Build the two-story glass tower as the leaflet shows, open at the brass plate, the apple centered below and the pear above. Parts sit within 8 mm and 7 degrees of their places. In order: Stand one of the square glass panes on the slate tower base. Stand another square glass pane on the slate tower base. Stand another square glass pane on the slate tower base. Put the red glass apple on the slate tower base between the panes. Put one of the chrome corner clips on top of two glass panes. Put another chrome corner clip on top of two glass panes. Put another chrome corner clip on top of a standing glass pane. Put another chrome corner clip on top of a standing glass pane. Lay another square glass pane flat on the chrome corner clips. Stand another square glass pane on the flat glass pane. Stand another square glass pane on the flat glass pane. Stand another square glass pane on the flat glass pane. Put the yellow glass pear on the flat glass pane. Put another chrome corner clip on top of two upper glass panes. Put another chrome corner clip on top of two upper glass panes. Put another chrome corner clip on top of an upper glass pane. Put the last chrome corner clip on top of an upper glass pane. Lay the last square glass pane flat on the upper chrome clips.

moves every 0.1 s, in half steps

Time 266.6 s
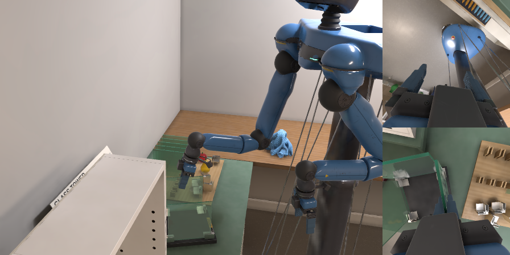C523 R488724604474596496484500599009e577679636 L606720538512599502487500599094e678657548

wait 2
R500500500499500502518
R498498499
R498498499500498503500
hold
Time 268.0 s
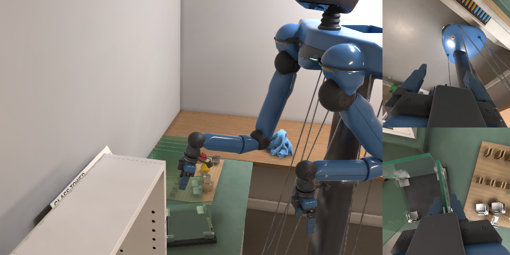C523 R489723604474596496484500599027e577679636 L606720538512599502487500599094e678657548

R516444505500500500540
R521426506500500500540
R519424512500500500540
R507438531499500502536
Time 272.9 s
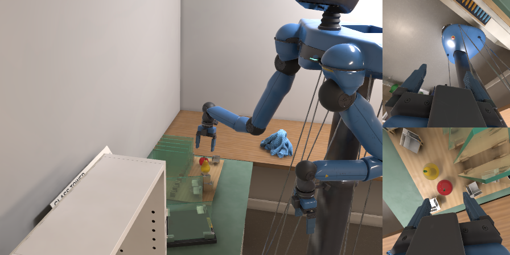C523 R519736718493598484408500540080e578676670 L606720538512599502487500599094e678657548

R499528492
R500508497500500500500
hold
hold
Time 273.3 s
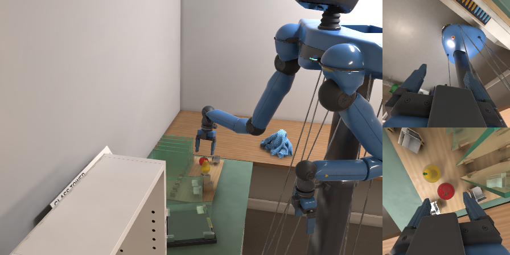C523 R518740717493598483408500539080e578676669 L606720538512599502487500599094e678657548

hold
hold
R498522496
R498546493502498501500
R496552492
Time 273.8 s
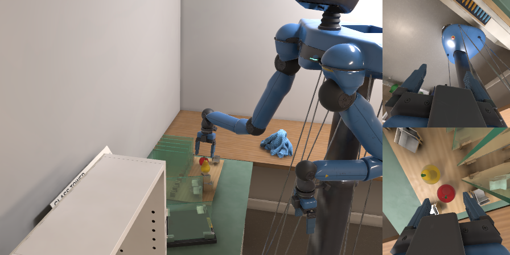C523 R518745716493598484408500538080e578676669 L606720538512599502487500599094e678657548

R496548492
R496544492
R498540493
R499524494
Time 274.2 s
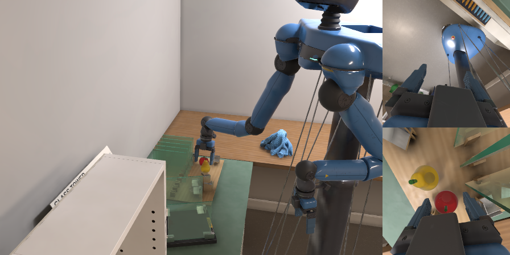C523 R517755714493598484407500538080e576676670 L606720538512599502487500599094e678657548

hold
hold
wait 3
R500500500500500500460
R500500500500500500460
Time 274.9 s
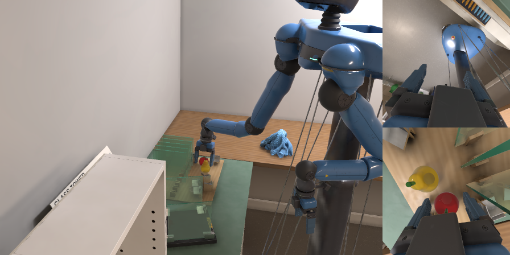C523 R517756714493598484407500538080e576676670 L606720538512599502487500599094e678657548

R500500500500500500460
hold
R500498500500500500460
R500498500500500500460
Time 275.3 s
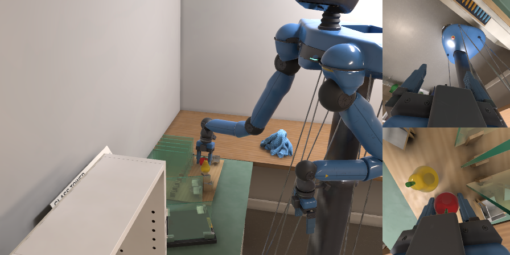C523 R517756714493598484407500538054e576676670 L606720538512599502487500599094e678657548

R500498500500500500490
R500498500500500500490
R500498500500500500490
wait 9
R500470500
R500442500
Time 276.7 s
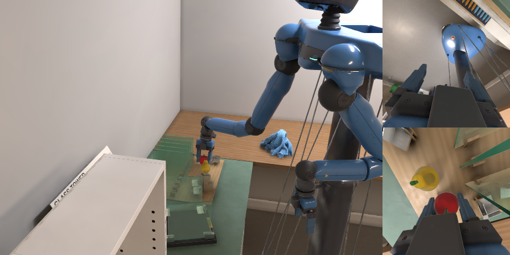C523 R517752714493599484407499538054e577676669 L606720538512599502487500599094e678657548

R498428503
R494424511504502501500
R480424532512504501500
R465428551518506504500
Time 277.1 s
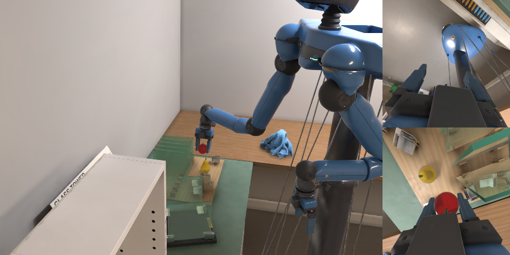C523 R514736719492599491408496540054e577677669 L606720538512599502487500599094e678657548

R455422561522510504500
R450416560523510506500
R446410552525510507500
R444406540527510508500
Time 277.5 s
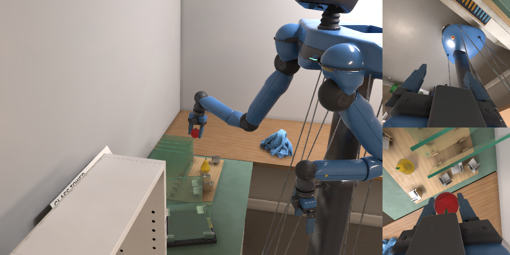C523 R503717732487599510412484545054e570673673 L606720538512599502487500599094e678657548

R442404523525510510500
R438404507521508512500
R436406491519506512500
R434412474517506511500
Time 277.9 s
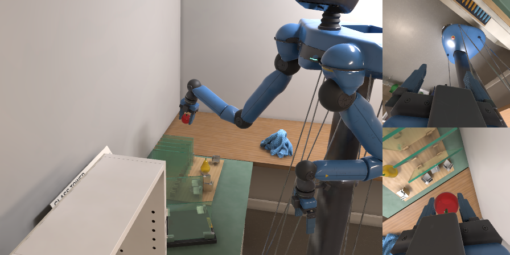C523 R489696732481594527417470546054e563669674 L606720538512599502487500599094e678657548

R435420454514504511500
R436428439512502514500
R441438426509500515500
R446446417506498512500
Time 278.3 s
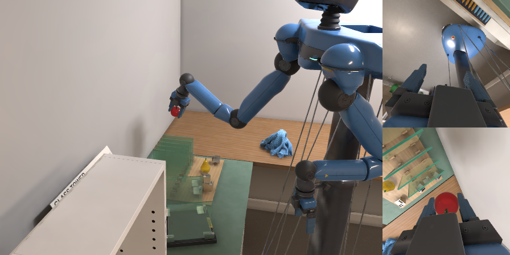C523 R475681718472589535421458544054e555667669 L606720538512599502487500599094e678657548

R450454408504498511500
R457462403501496511500
R463470398498494509500
R469476394497494508500
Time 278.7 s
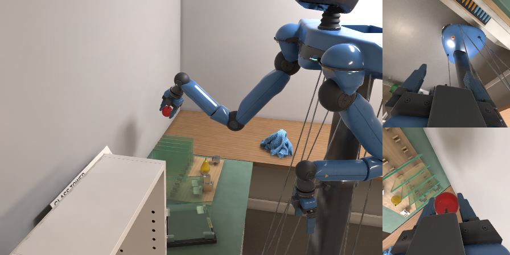C523 R465674696464587535423452542054e551666660 L606720538512599502487500599094e678657548

R474484391497494508500
R479488387497494508500
R485494386495492506500
R490498386493492505500
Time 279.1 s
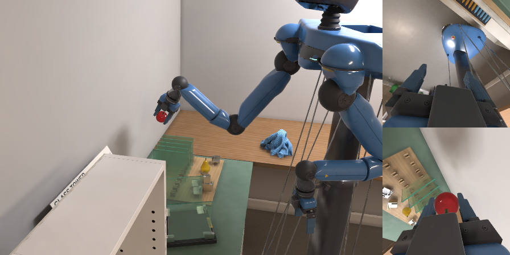C523 R460672671458586530424449539054e550667650 L606720538512599502487500599094e678657548

R498504386492492504500
R503506386492490501500
R508510387492490501500
R512514387492492501500
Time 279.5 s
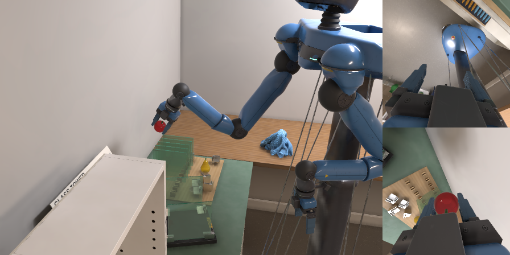C523 R461674646455587522422450537054e552668641 L606720538512599502487500599094e678657548

R518520390491492498500
R525522390491490498500
R530526391490490497500
R531530395491492495500
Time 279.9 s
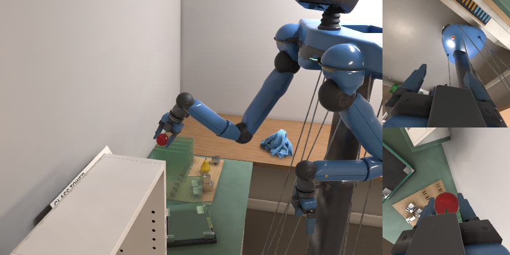C523 R466680621456589513418454535054e556670633 L606720538512599502487500599094e678657548

R536536399491492495500
R541540402489492494500
R545546403491492493500
R549550409492494491500
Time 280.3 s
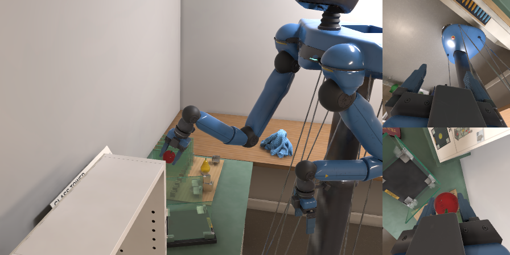C523 R475690599460591505414460533054e562672628 L606720538512599502487500599094e678657548

R551556415490496490500
R552564421489498489500
R551574428488500486500
R551580438490504484500
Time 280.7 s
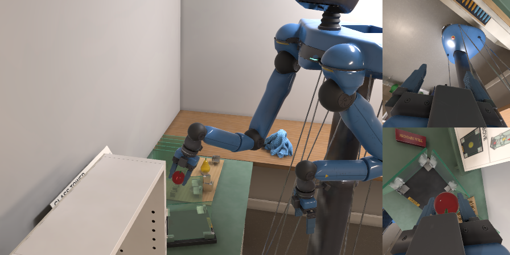C523 R486705582469595497411471536054e568674625 L606720538512599502487500599094e678657548

R547590453488510483500
R539598467486514482500
R527604485486522482500
R518606504486528482500
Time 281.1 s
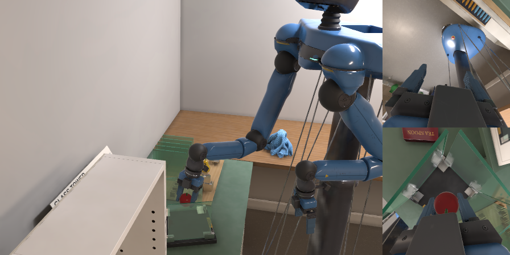C523 R493728575481598492414488550054e570675625 L606720538512599502487500599094e678657548

R508604519486532482500
R501598528487532485500
R497576523492522491500
R497554513
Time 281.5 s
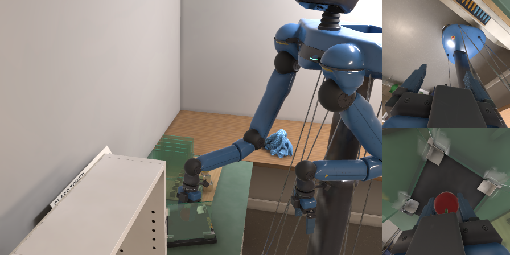C523 R494748580489599487425500566054e569675627 L606720538512599502487500599094e678657548

R498526503500502500500
hold
R500496500
hold
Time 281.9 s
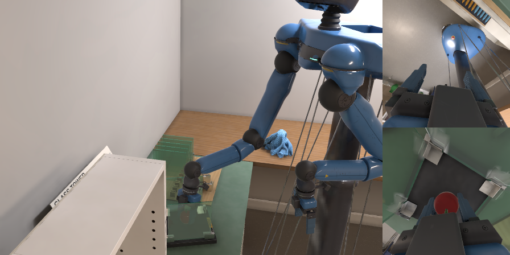C523 R494750580489599487425500566054e568674627 L606720538512599502487500599094e678657548

hold
hold
R499500502
R500504500
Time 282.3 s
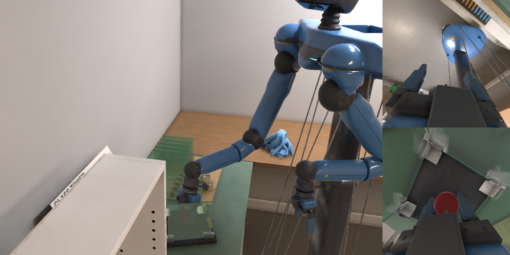C523 R494750580489599487425500566054e568674627 L606720538512599502487500599094e678657548

R500506500
R500508500
R502508501
R502508501
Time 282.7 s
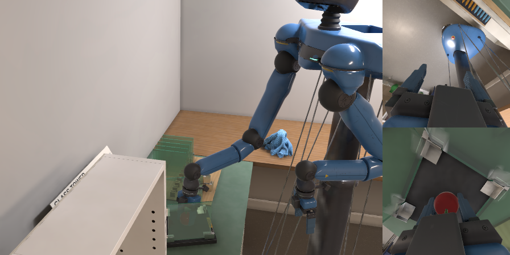C523 R494753580489599487425500566054e567674626 L606720538512599502487500599094e678657548

R502510501
hold
hold
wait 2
R500500500500500500526
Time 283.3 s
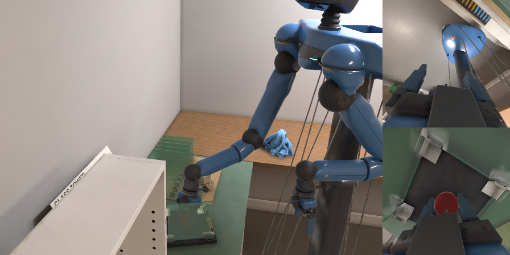C523 R494754580488599487425500566054e567674626 L606720538512599502487500599094e678657548

R499500502
hold
hold
hold
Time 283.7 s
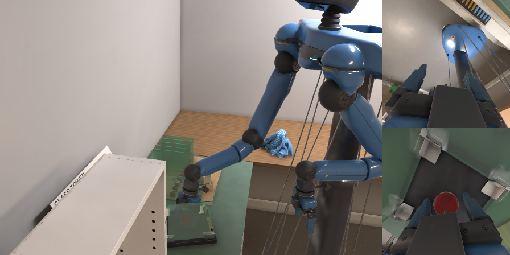C523 R494754580488598487425500566080e567674626 L606720538512599502487500599094e678657548

hold
hold
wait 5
R503478502
R508452506
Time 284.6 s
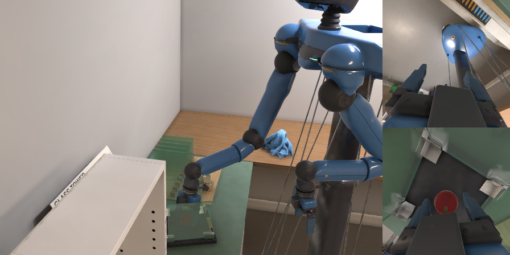C523 R494750581488598487425500566080e568674627 L606720538512599502487500599094e678657548

R508430509
R510420510
R508430509
R507450508
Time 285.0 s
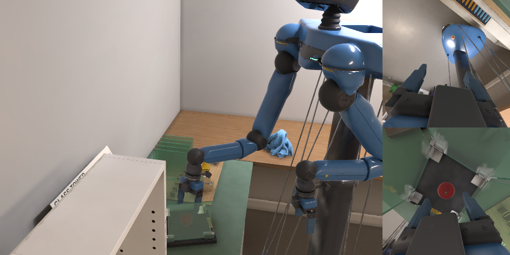C523 R496735583488598487425500566080e572677630 L606720538512599502487500599094e678657548

R503474502
hold
hold
hold
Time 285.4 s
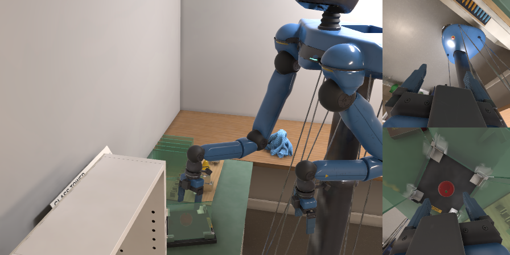C523 R496733583488599487425500566080e573677630 L606720538512599502487500599094e678657548

R490472500499494507460
R479440501500486513460
R472416506502480517460
R470402515505478519460
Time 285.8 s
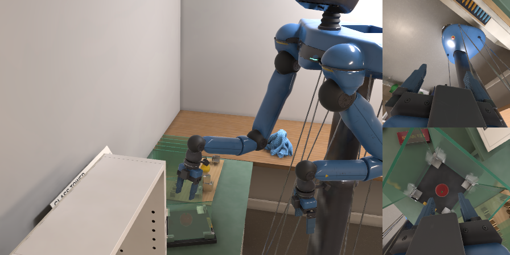C523 R492718584479597486418491557051e572677630 L606720538512599502487500599094e678657548

R476402534506482518463
R484410559506490515500
R497430582505498507500
R506452599504506501500
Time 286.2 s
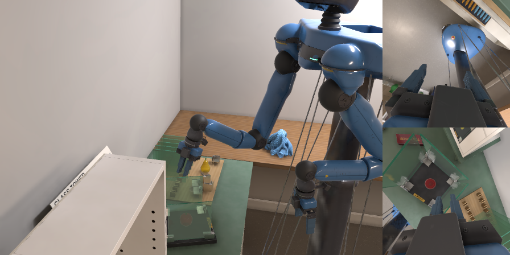C523 R489700598472595489416481551022e572677633 L606720538512599502487500599094e678657548

R516480609504514495500
R524500613505520491500
R529516609501522488500
R533528607501524486500
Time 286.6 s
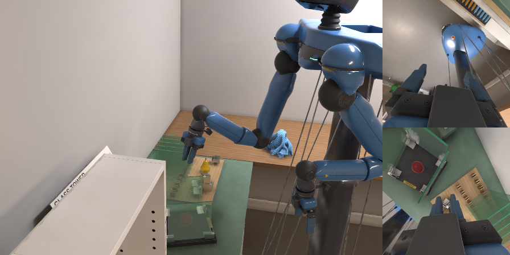C523 R494700619476597493422485561022e578679640 L606720538512599502487500599094e678657548

R537540605501526486500
R538548601501526486500
R540552595501524486500
R542558592501524486500
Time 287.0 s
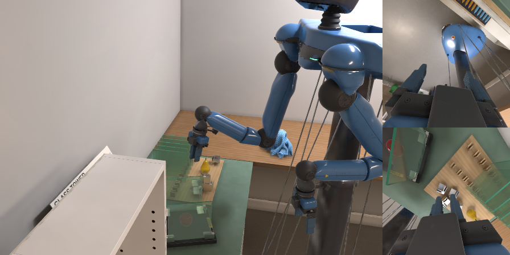C523 R504711644487599497435494576022e585681645 L606720538512599502487500599094e678657548

R543564587501522486500
R544566583500518487500
R546570577501516488500
R547572573503514490500
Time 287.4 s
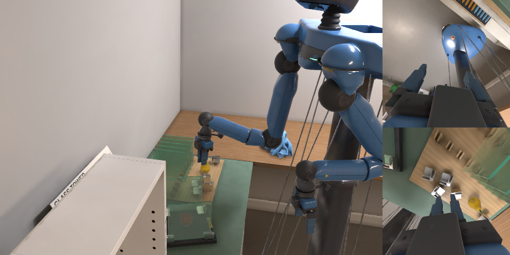C523 R514727662496600498446500584022e593682647 L606720538512599502487500599094e678657548

R545570566503510492500
R541568555502508494500
R527562534
R512552514
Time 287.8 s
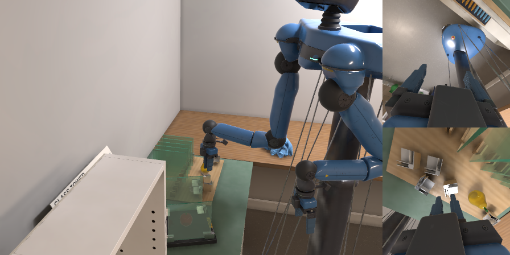C523 R522741672500600498450501587022e597683647 L606720538512599502487500599094e678657548

R505530504503500500500
R502508501
hold
hold
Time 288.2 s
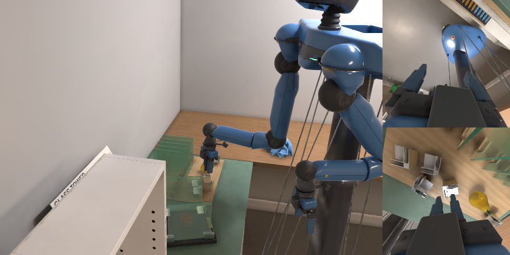C523 R522743672500600499450500587022e598683647 L606720538512599502487500599094e678657548

R500518500501500498500
R500538500
R498542499
R498536499
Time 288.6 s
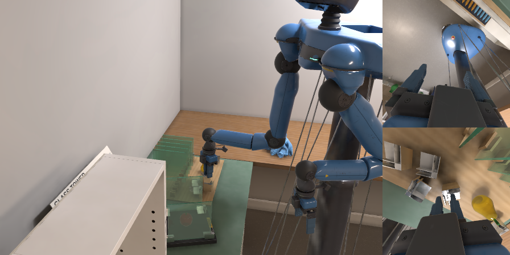C523 R522751672501600500450500587022e597683647 L606720538512599502487500599094e678657548

R500520500
hold
hold
R500500500500500500478
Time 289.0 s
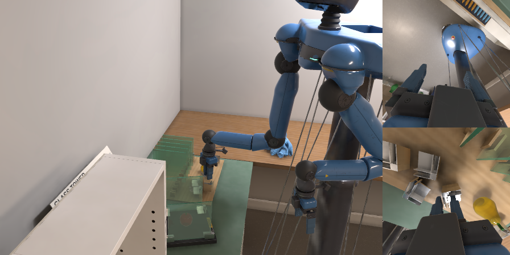C523 R522752672500600500450500587022e597683647 L606720538512599502487500599094e678657548

R500500500
hold
hold
hold
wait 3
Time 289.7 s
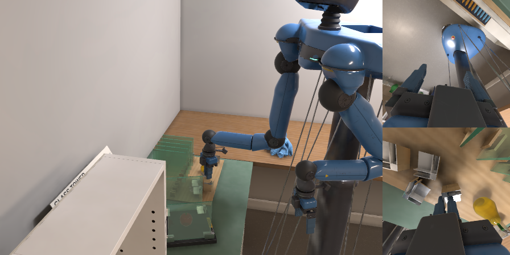C523 R522753672500600500450500587010e597683647 L606720538512599502487500599094e678657548

R500474500
R498446499
R495432496
R491430488
